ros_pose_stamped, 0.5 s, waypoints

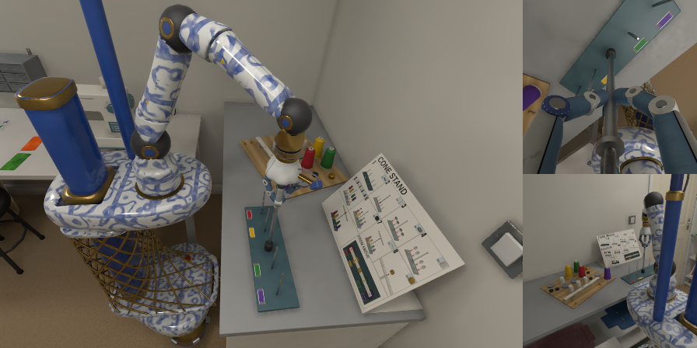R 425 -204 1103, 1 1 -100, -97 -26 -1, 6, tips 0 -11 146, 10 6 145, -9 6 145. Base. Camera 286 -667 1603, 13 74 -66, 99 -10 9
pose: {position: {x: 0.4250, y: -0.2037, z: 1.1025}, orientation: {x: -0.794, y: 0.608, z: 0.000, w: 0.005}}
gripper: {position: 0.0063}
thumb: {thumb_x: 0.0000, thumb_y: -0.0107, thumb_z: 0.1455}
index: {index_x: 0.0104, index_y: 0.0059, index_z: 0.1455}
middle: {middle_x: -0.0092, middle_y: 0.0056, middle_z: 0.1453}
base: {forward: 0.0000, left: 0.0000, turn_left: 0.000}

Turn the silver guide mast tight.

pose: {position: {x: 0.4251, y: -0.2038, z: 1.1043}, orientation: {x: -0.498, y: 0.867, z: 0.002, w: 0.001}}
gripper: {position: 0.0000}
thumb: {thumb_x: 0.0000, thumb_y: 0.0018, thumb_z: 0.1387}
index: {index_x: -0.0064, index_y: -0.0033, index_z: 0.1345}
middle: {middle_x: 0.0051, middle_y: -0.0046, middle_z: 0.1352}
